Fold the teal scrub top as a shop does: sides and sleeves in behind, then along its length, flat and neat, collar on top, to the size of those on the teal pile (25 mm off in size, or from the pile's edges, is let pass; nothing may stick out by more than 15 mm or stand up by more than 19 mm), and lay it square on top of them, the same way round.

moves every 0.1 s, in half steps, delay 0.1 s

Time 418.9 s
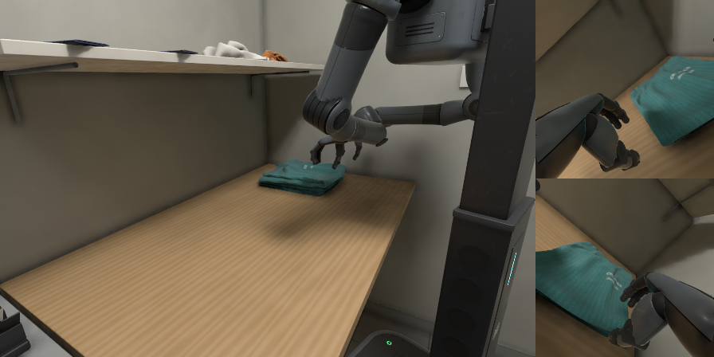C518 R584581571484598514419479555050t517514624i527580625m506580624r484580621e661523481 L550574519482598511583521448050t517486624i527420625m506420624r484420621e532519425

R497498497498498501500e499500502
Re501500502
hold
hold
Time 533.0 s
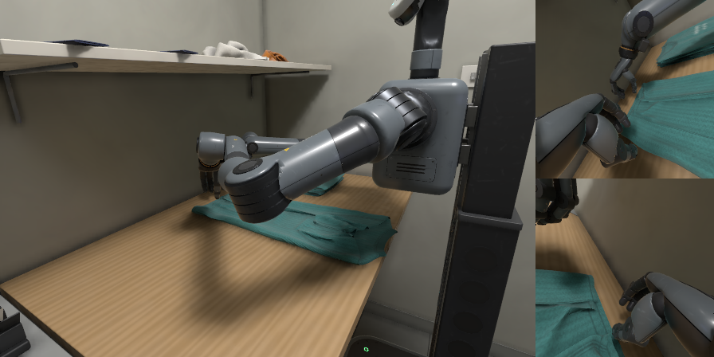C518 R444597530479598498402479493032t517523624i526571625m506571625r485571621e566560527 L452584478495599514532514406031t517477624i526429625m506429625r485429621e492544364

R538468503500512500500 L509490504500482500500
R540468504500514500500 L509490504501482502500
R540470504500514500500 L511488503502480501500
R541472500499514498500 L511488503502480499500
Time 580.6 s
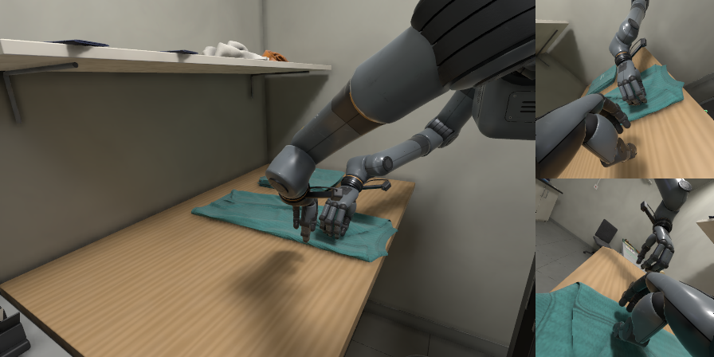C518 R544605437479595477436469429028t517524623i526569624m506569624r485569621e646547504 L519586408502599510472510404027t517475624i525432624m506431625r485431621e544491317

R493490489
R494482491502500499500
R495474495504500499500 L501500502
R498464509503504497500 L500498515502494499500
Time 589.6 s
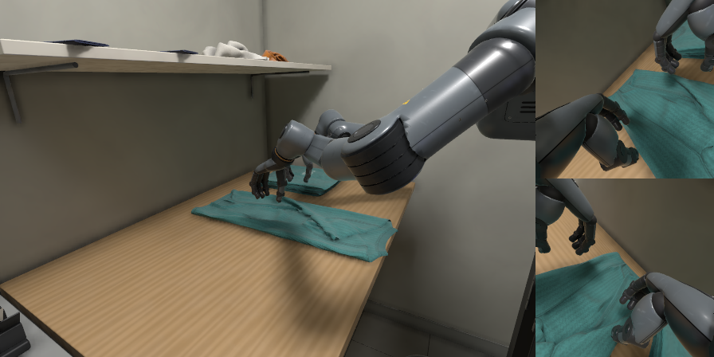C518 R520582498497600501405497532039t517519624i526575625m506575625r485575621e634548499 L497582460498600502572503430042t517482624i526424624m506424625r485424621e538529354

R477502514499516498500 L478502518498486499500
R487500507499510498500 L488500509498492501500
R497500503 L497498503
L499500498
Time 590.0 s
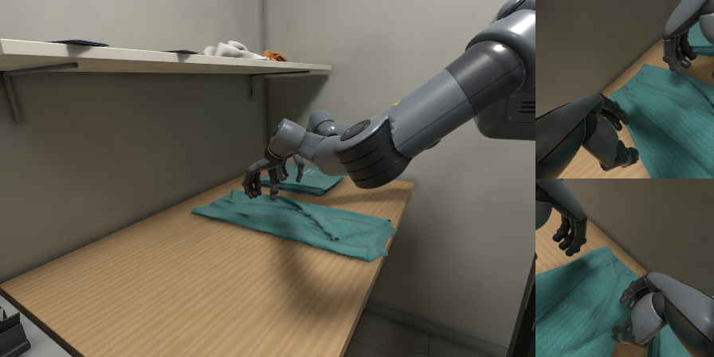C518 R515583501500600500410500544039t517519624i526575625m506575625r485575621e627547496 L492583464500600500579500438042t517482624i526424624m506424625r485424621e538530361

hold
hold
hold
B503500500
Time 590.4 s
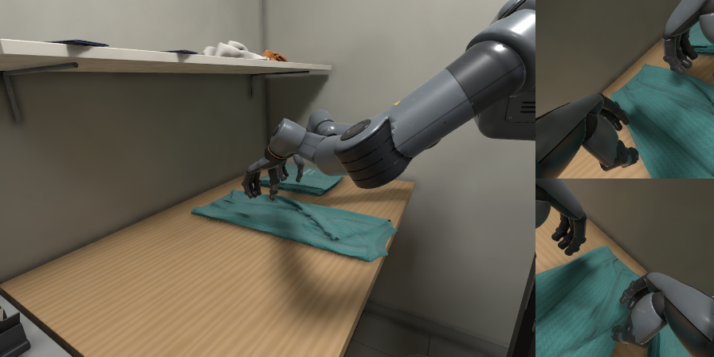C518 R515583501500600500410500544039t517519624i526575625m506575625r485575621e627547496 L492583464500600500579500438042t517482624i526424624m506424625r485424621e538530361

B513500500
B526500500
B538500500
B548500500
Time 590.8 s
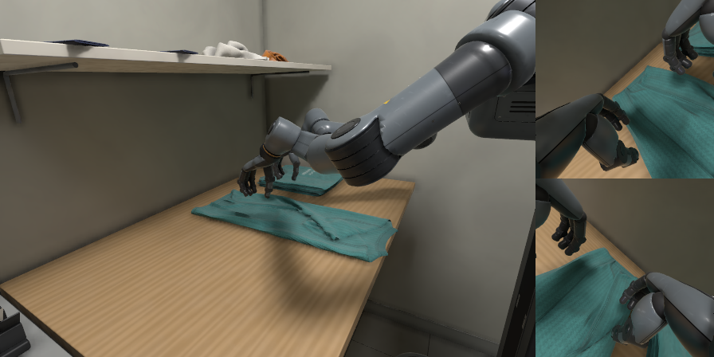C518 R510582505499600500410499544039t517519624i526575625m506575625r485575621e622547499 L487582467499600500579501438042t517482624i526424624m506424625r485424621e533530364

B555500500
B557500500
B556500500
B551500500
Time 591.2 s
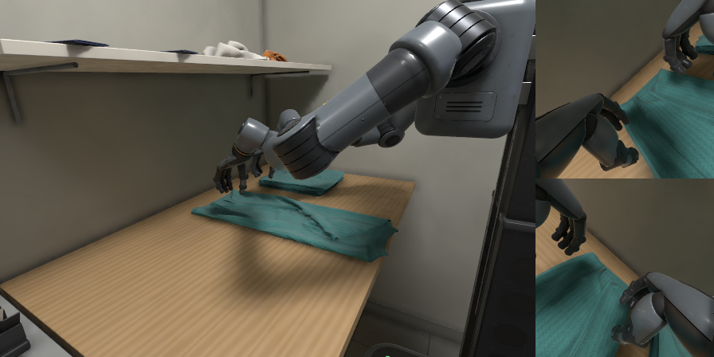C518 R488583517500600500410500544039t517519624i526575625m506575625r485575621e603547511 L465583480500600500579500438042t517482624i526424624m506424625r485424621e513530376

B542500500
B531500500
B518500500
hold
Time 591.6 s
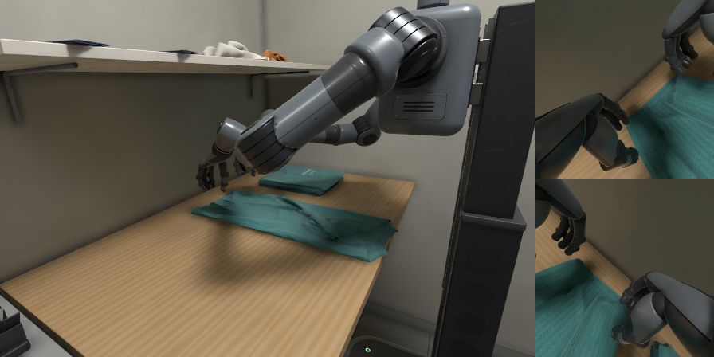C518 R473583526500600500410501544039t517519624i526575625m506575625r485575621e587547520 L450583489500600500579500438042t517482624i526424624m506424625r485424621e497530385

hold
hold
hold
hold
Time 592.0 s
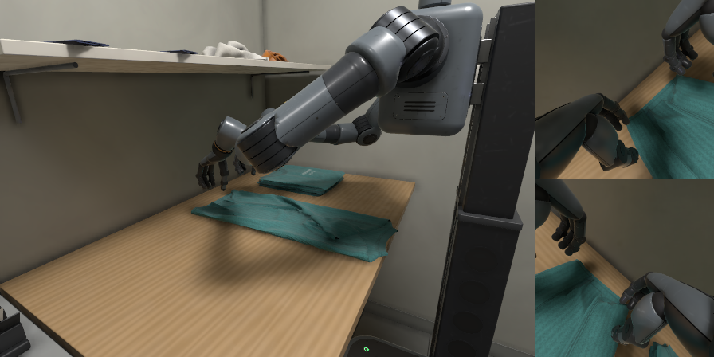C518 R474582525500600500410500544039t517519624i526575625m506575625r485575621e586547521 L451582488500600500579500438042t517482624i526424624m506424625r485424621e496530386

hold
hold
hold
L502498499
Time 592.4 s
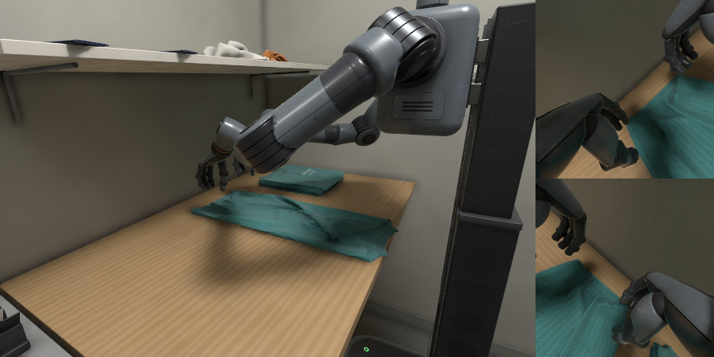C518 R474583526500600500410500544039t517519624i526575625m506575625r485575621e586547521 L451583489500600500579500438042t517482624i526424624m506424625r485424621e496530386

hold
hold
R500498500e499506502 L500498500e498504499
Re499512502 Le495510497
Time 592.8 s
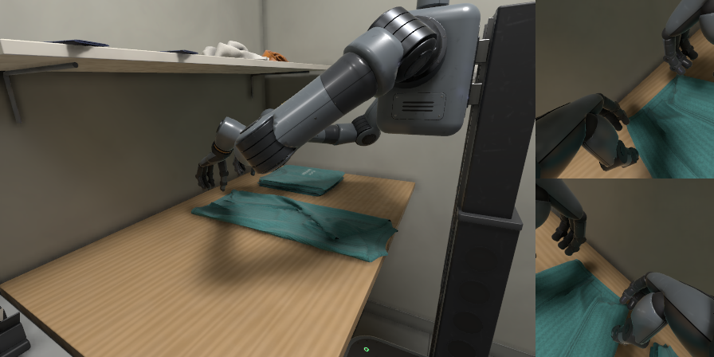C518 R474583526500600500410500544039t517519624i526575625m506575625r485575621e586547521 L451583489500600500579500438042t517482624i526424624m506424625r485424621e496530386

Re497518503 Le495516497
Re495524505 Le493518498
Re493528506 Le491522498
Re493530506 Le491524498
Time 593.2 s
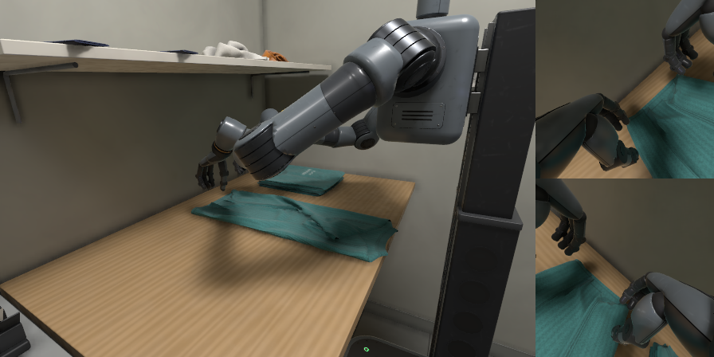C518 R474583526500600500410500544039t517519624i526575625m506575625r485575621e585550522 L451583488500600500579500438042t517482624i526424624m506424625r485424621e495533385

Re491530506 Le491526498
Re491532506 L500498500e491526498
Re491530506 Le492524500
R500500500e491526506 Le492522500
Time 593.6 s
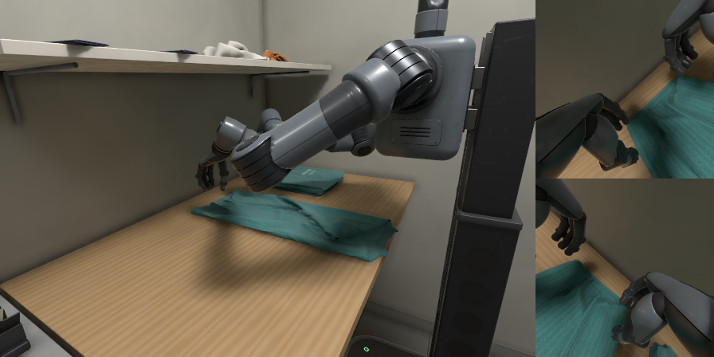C518 R474583526500600500410500544039t517519624i526575625m506575625r485575621e583557523 L451583488500600500579500438042t517482624i526424624m506424625r485424621e493538385

Re493520504 Le494518502
R500500500e494516502 L500502500e496514501
R500500500e496510501 L500502500e498508501
hold
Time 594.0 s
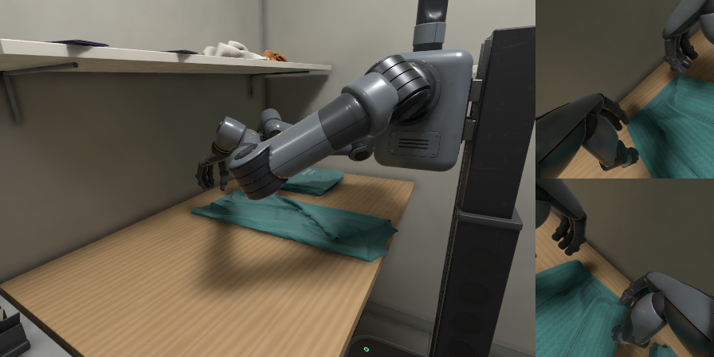C518 R474583526500600500410500544039t517519624i526575625m506575625r485575621e582562524 L451583489500600500579500438042t517482624i526424624m506424625r485424621e492542385

hold
L500500500
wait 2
R511504493t500495500i500505500m500505500r500505500
R521506486500498500500t500493500i501506500m500507500r499506500
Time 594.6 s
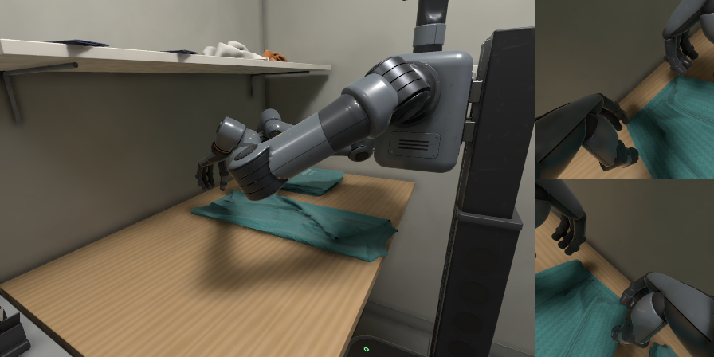C518 R474583526500600500410500544039t517519624i526575625m506575625r485575621e582562524 L451583488500600500579500438042t517482624i526424624m506424625r485424621e492543385

R528508482
R532510481500498500500
R536512478500498500500
R539516475500496500500
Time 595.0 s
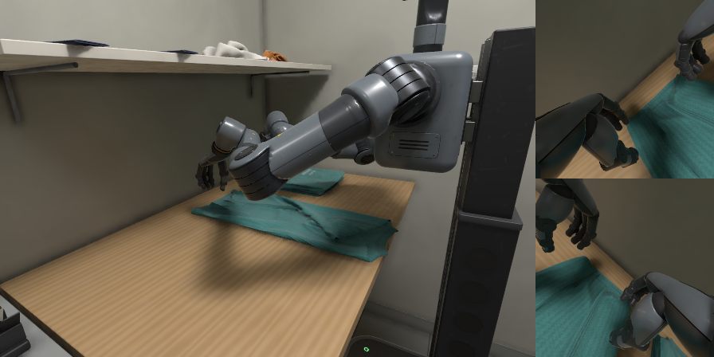C518 R480585522500600500409500543052t517513624i527581625m506581625r484581621e587565523 L451583488500600500579500438042t517482624i526424624m506424625r485424621e492543385

R543520474
R545522474499496498500
R546524471499496498500
R546526471500496500500
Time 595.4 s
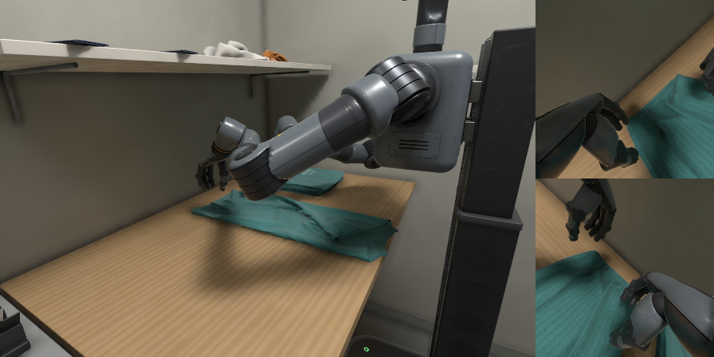C518 R490589516500600500408500540052t517512624i527581625m506581625r484581621e596569522 L451583488500600500579500438042t517482624i526424624m506424625r485424621e492543385

R544528472500496500500
R544528472500496500500
R546528469500496500500
R546530469500496500500
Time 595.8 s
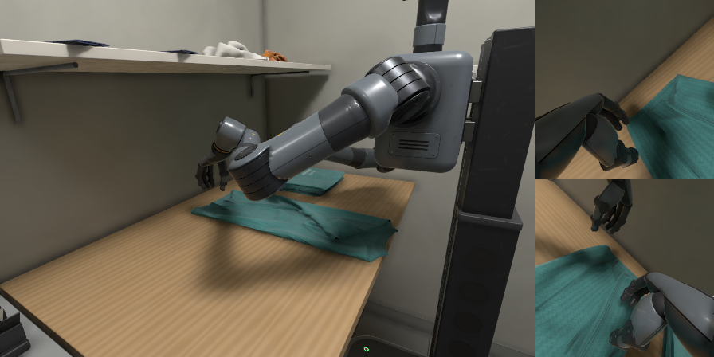C518 R499595510499600500407499537052t517512624i527581625m506581625r484581621e606573520 L451583489500600500579500438042t517482624i526424624m506424625r485424621e492543385

R539532473501496502500e545504497
R530530480501496502500
R516520490
hold
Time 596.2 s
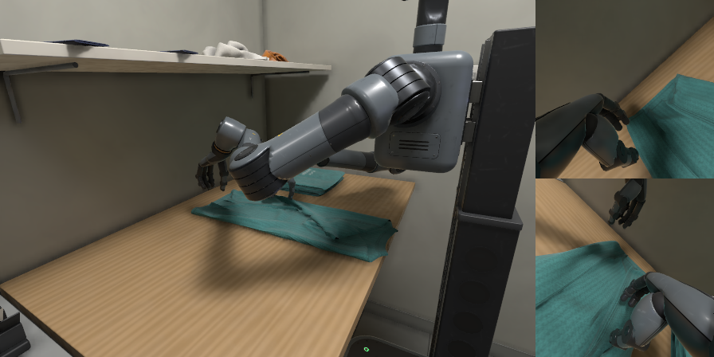C518 R507602505498600501406498535052t517512624i527581625m506581625r484581621e616574518 L451583488500600500579500438042t517482624i526424624m506424625r485424621e492543385

hold
hold
R501514498
R505528497
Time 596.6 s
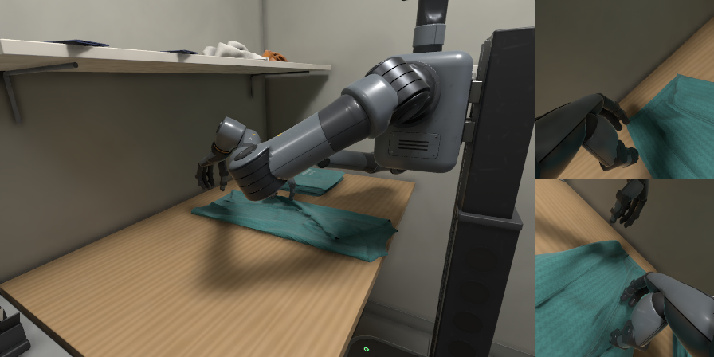C518 R507602504498600501406498534052t517512624i527581625m506581625r484581621e616574518 L451583488500600500579500438042t517482624i526424624m506424625r485424621e492543385

R506534498
R502530499
R500516500
hold
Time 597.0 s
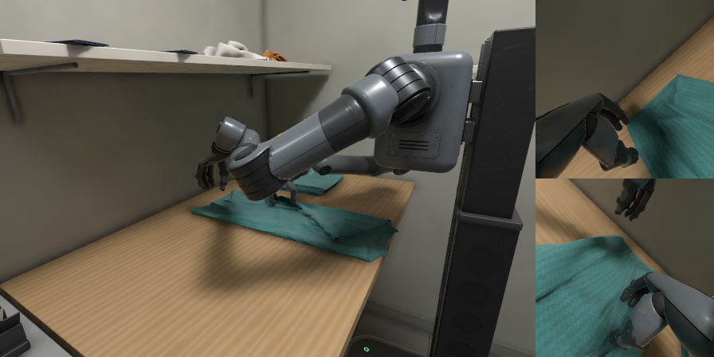C518 R508609504499600501406499534052t517512624i527581625m506581625r484581621e618575517 L451583488500600500579500438042t517482624i526424624m506424625r485424621e492543385

R500500500
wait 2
R497500497
R494500491
R493500487
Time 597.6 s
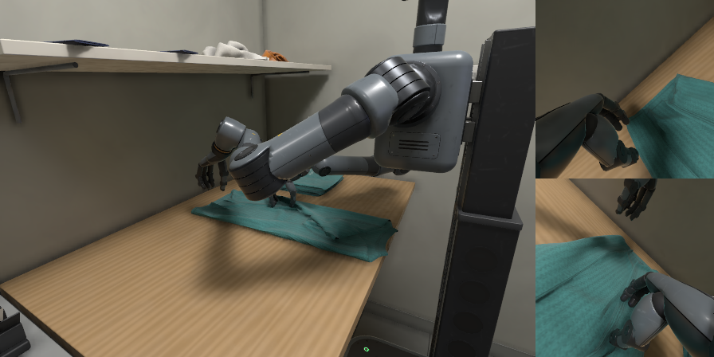C518 R507609504499600501406498534052t517512624i527581625m506581625r484581621e618575517 L451583489500600500579500438042t517482624i526424624m506424625r485424621e492543385

R493500487
R493500489
R493500489
hold
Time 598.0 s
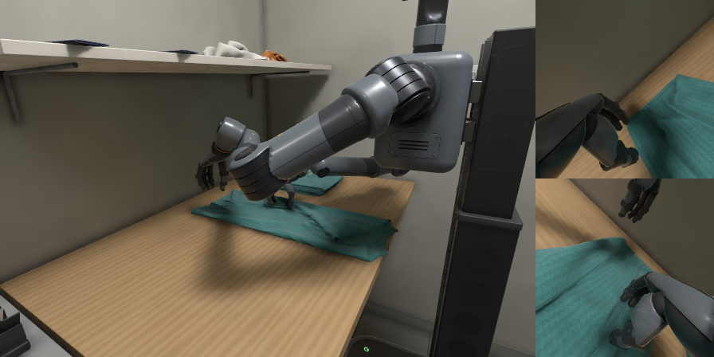C518 R506609501498600501406498535052t517512624i527581625m506581625r484581621e616576515 L451583488500600500579500438042t517482624i526424624m506424625r485424621e492543385

hold
hold
R497500497
R494500491
R491500488
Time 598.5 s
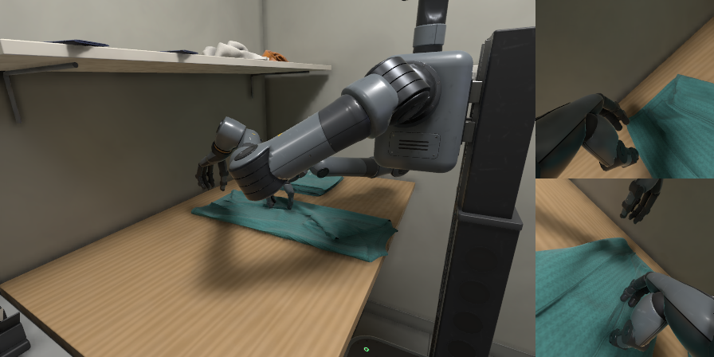C518 R505609500499600501406498534052t517512624i527581625m506581625r484581621e615576515 L451583489500600500579500438042t517482624i526424624m506424625r485424621e492543385

R491498490
R496498493
hold
R500500500
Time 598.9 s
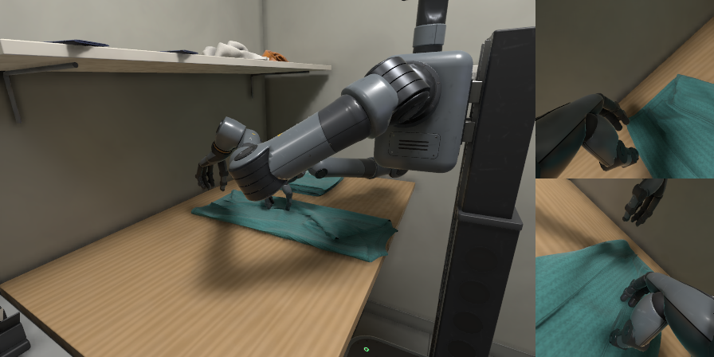C518 R503609498499600501406498534052t517512624i527581625m506581625r484581621e613576514 L451583488500600500579500438042t517482624i526424624m506424625r485424621e492543385

hold
R500498500
R500484500
R499468502
R493458506
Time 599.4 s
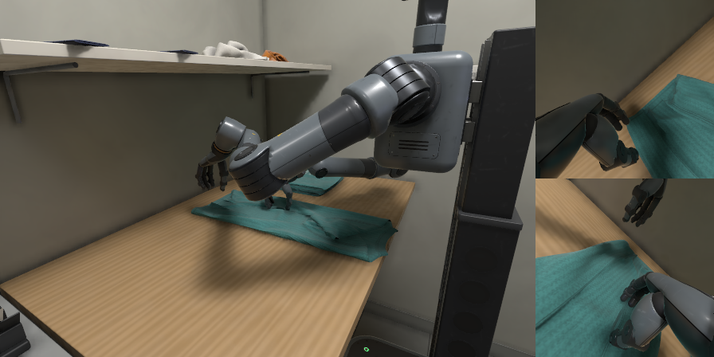C518 R503608498499600501406498535052t517512624i527581625m506581625r484581621e613576514 L451583488500600500579500438042t517482624i526424624m506424625r485424621e492543385

R490456511
R487456520499502498500
R481456530499504498500
R474460542499508498500
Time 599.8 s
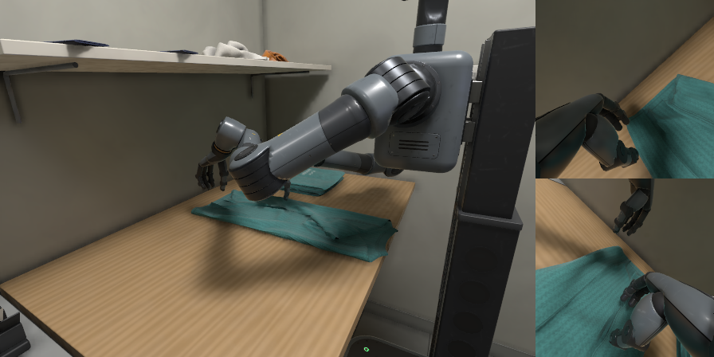C518 R501598501499600501406499535052t517512624i527581625m506581625r484581621e609575516 L451583488500600500579500438042t517482624i526424624m506424625r485424621e492543385

R466466552499510496500e459484519
R463474557497510497500e456482522
R463480557497512497500
R467488554499510496500
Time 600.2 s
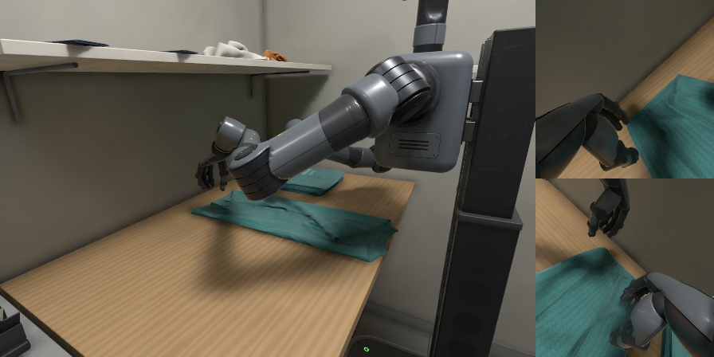C518 R495591511501600499409501541052t517512624i527581625m506581625r484581621e600572519 L451583488500600500579500438042t517482624i526424624m506424625r485424621e492543385

R472494544499508498500
R484498527
R496498507500502500500
R500498500
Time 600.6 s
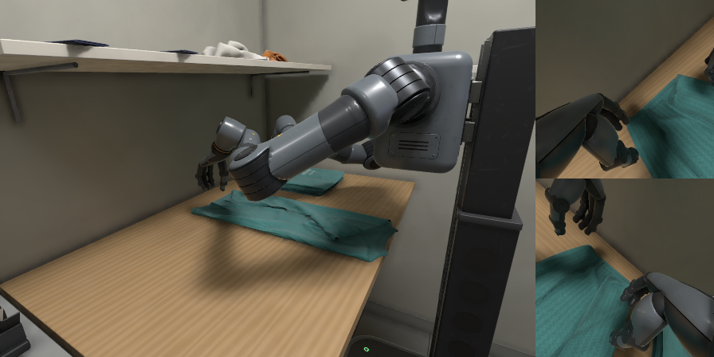C518 R489589520503600498412504547052t517512624i527581625m506581625r484581621e594570521 L451583489500600500579500438042t517482624i526424624m506424625r485424621e492543385

hold
R499500502t500505500i500497500m500497500r500497500 L498500501t500497500i500502500m500503500r500503500
R488502509t500507500i500495500m500495500r500495500 L491502506t500495499i500501500m500501499
R474502519m500495500 L483506513499498498500t501485497i499507499m500504499
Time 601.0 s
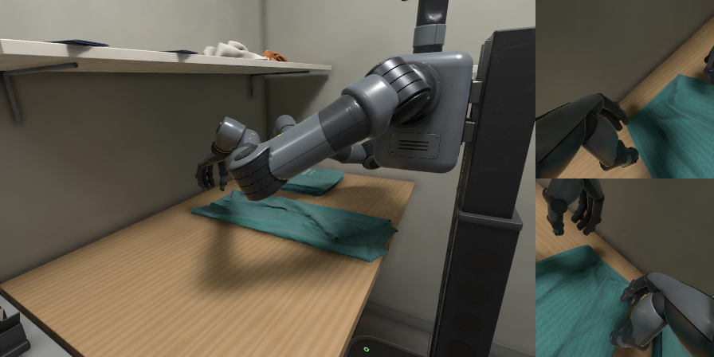C518 R489589521503600498412504547049t517515624i526579625m506580625r484580621e594570521 L450583489500600500579500438040t517481624i526425624m506425625r485426621e492543385

R463502526t500505500i500495500m500495500r500495500 L474510519t500499500i500502500m500501500
R457504532t500501500i500499500m500499500r500496500 L469514523498498499500t501493499i500504500m500503500
R451506533t501510498i500494499m500497499 L465516524498496499500t500507502i500499501m500500501
R449508536500502500500t500501500i500498500m500498500 L463520524499496498500t500505501
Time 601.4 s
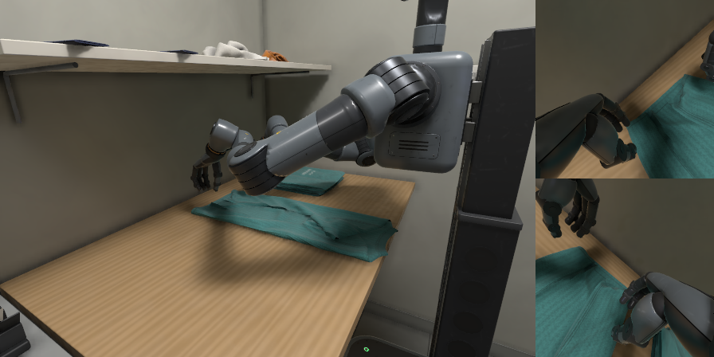C518 R480590527503600498412504547039t517520624i526575625m506575625r485574621e588567522 L444585493501600499580498439029t517473623i526429624m506428624r485427621e491542390

R447512536t500509498i500494499m500497499 L465524524499496498500
R447514536t499496501i500501501m500499501 L464526522499496498500
R449516534500500500500i500501500 L466528521499498498500
R451518533500502500500t500495501 L470532518498498499500
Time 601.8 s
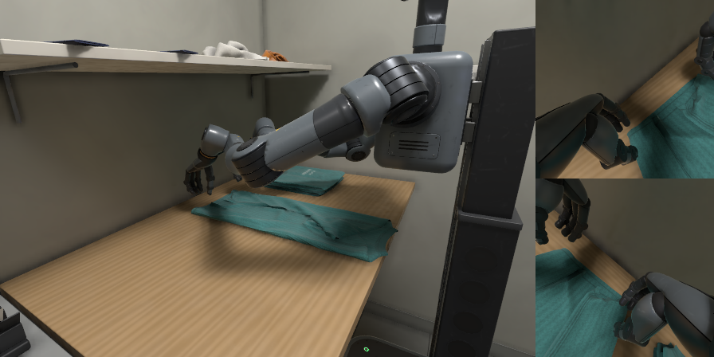C518 R469593535504600497412505548031t517524623i526571625m506573624r485573621e579562523 L436591498504600498581496442035t517479624i526428625m506427625r485427621e492542400

R454520531500502500500i500501500 L473532517498496499500
R457524526500502500500 L479534514
R464530522500502500500 L482534511500498500500
R470536518499502498500 L484534508500498500500
